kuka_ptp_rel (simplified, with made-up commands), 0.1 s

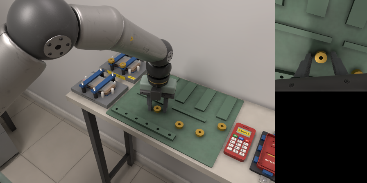R joints 39 46 28 89 -25 52 -23, 586 -200 869, 0 0 -100, 35 -94 0, 42. Torso joints 499. Base. Camera 98 -479 1439, 60 45 -66, 57 -82 -4

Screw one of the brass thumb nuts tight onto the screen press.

GRIP(1.9)
